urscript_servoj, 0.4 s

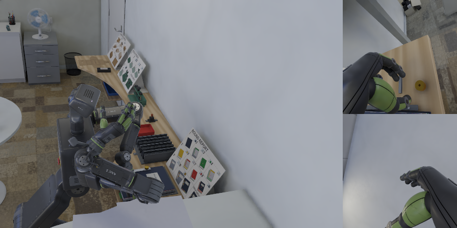R joints 102 45 27 136 70 -103 130, 139 -300 1511, 32 76 56, 75 -56 34, 96, tips 15 -12 123, 21 106 124, 4 106 125, -13 107 122, -28 104 102. L joints 99 -1 -115 121 -137 48 -103, 266 -145 865, 2 0 -100, -38 93 -1, 36, tips 15 -21 124, 24 -72 126, 6 -72 125, -10 -40 66, -21 -40 59. Torso joints 391. Base. Camera -91 -1352 2117, 35 80 -50, 93 -34 10
servoj([1.7727, 0.7793, 0.4777, 2.3771, 1.2193, -1.7986, 2.2775]) # right
rq_move(0) # right
set_thumb([0.015, -0.012, 0.123]) # right
set_index([0.021, 0.106, 0.124]) # right
set_middle([0.004, 0.106, 0.125]) # right
set_ring([-0.013, 0.107, 0.122]) # right
set_little([-0.028, 0.104, 0.102]) # right
servoj([1.7277, -0.0196, -2.0032, 2.1073, -2.3845, 0.8451, -1.7967]) # left
rq_move(159) # left
set_thumb([0.015, -0.021, 0.124]) # left
set_index([0.024, -0.072, 0.126]) # left
set_middle([0.006, -0.072, 0.125]) # left
set_ring([-0.010, -0.040, 0.066]) # left
set_little([-0.021, -0.040, 0.059]) # left
set_torso([0.391])
set_base([0.000, 0.000, 0.0000])

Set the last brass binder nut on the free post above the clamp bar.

servoj([1.7755, 0.7797, 0.4739, 2.3742, 1.2179, -1.7969, 2.2767]) # right
servoj([1.6770, -0.0230, -1.9848, 2.0844, -2.3827, 0.8527, -1.8470]) # left
rq_move(160) # left
set_index([0.024, -0.073, 0.126]) # left
set_little([-0.022, -0.040, 0.058]) # left
set_torso([0.390])
set_base([0.000, 0.000, 0.0003])
